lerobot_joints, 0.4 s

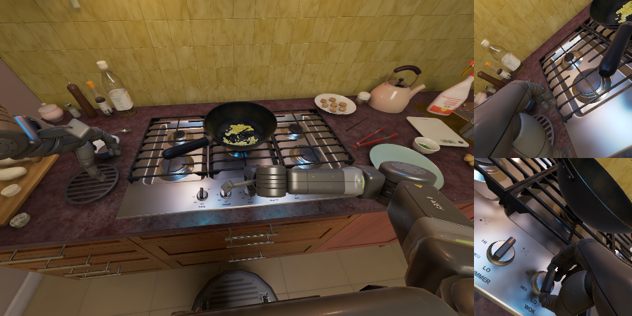R joints 61 38 -84 126 27 -88 82, 388 -88 29, 0 0 -100, 100 7 0, 28, tips 15 24 124, 21 71 126, 3 63 125, -12 60 122, -28 62 109. L joints 89 78 -72 133 71 -81 55, 383 293 223, 0 0 -100, -100 0 0, 68, tips 15 -5 125, 24 -88 125, 7 -89 126, -10 -41 66, -22 -39 59. Torso joints 375. Base. Head -6 48. Camera 70 -7 556, 66 -7 -75, -10 -99 0
{"right_j1.pos": 60.8, "right_j2.pos": 38.4, "right_j3.pos": -84.2, "right_j4.pos": 126.4, "right_j5.pos": 27.4, "right_j6.pos": -88.0, "right_j7.pos": 81.9, "right_grip.pos": 30, "right_thumb_x.pos": 15.2, "right_thumb_y.pos": 23.6, "right_thumb_z.pos": 124.0, "right_index_x.pos": 20.8, "right_index_y.pos": 71.2, "right_index_z.pos": 125.5, "right_middle_x.pos": 3.2, "right_middle_y.pos": 63.1, "right_middle_z.pos": 125.4, "right_ring_x.pos": -12.5, "right_ring_y.pos": 60.0, "right_ring_z.pos": 121.7, "right_little_x.pos": -28.0, "right_little_y.pos": 61.7, "right_little_z.pos": 108.8, "left_j1.pos": 88.7, "left_j2.pos": 78.3, "left_j3.pos": -72.0, "left_j4.pos": 132.9, "left_j5.pos": 70.9, "left_j6.pos": -80.6, "left_j7.pos": 54.9, "left_grip.pos": 71, "left_thumb_x.pos": 15.5, "left_thumb_y.pos": -5.3, "left_thumb_z.pos": 124.5, "left_index_x.pos": 23.9, "left_index_y.pos": -87.8, "left_index_z.pos": 125.4, "left_middle_x.pos": 6.7, "left_middle_y.pos": -88.7, "left_middle_z.pos": 125.6, "left_ring_x.pos": -9.9, "left_ring_y.pos": -40.7, "left_ring_z.pos": 65.6, "left_little_x.pos": -21.7, "left_little_y.pos": -39.4, "left_little_z.pos": 59.3, "t1.pos": 375.3, "forward.pos": 0.0, "left.pos": 0.0, "turn_left.pos": 0.0, "pan.pos": -5.9, "tilt.pos": 48.0}

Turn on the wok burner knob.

{"right_j1.pos": 67.0, "right_j2.pos": 47.7, "right_j3.pos": -88.4, "right_j4.pos": 123.6, "right_j5.pos": 42.5, "right_j6.pos": -58.0, "right_j7.pos": 46.7, "right_grip.pos": 14, "right_thumb_x.pos": 18.1, "right_thumb_y.pos": 50.5, "right_thumb_z.pos": 115.0, "right_index_x.pos": 20.3, "right_index_y.pos": 52.1, "right_index_z.pos": 120.7, "right_middle_x.pos": 4.0, "right_middle_y.pos": 53.9, "right_middle_z.pos": 121.5, "right_ring_x.pos": -12.5, "right_ring_y.pos": 60.3, "right_ring_z.pos": 121.7, "right_little_x.pos": -28.0, "right_little_y.pos": 61.7, "right_little_z.pos": 108.8, "left_j1.pos": 88.7, "left_j2.pos": 78.4, "left_j3.pos": -72.0, "left_j4.pos": 132.9, "left_j5.pos": 71.0, "left_j6.pos": -80.6, "left_j7.pos": 54.8, "left_grip.pos": 71, "left_thumb_x.pos": 15.4, "left_thumb_y.pos": -5.6, "left_thumb_z.pos": 124.5, "left_index_x.pos": 23.9, "left_index_y.pos": -88.0, "left_index_z.pos": 125.4, "left_middle_x.pos": 6.6, "left_middle_y.pos": -89.5, "left_middle_z.pos": 125.6, "left_ring_x.pos": -9.9, "left_ring_y.pos": -41.4, "left_ring_z.pos": 65.7, "left_little_x.pos": -21.6, "left_little_y.pos": -39.5, "left_little_z.pos": 58.7, "t1.pos": 374.8, "forward.pos": 0.0, "left.pos": -0.1, "turn_left.pos": 0.0, "pan.pos": -6.0, "tilt.pos": 48.0}
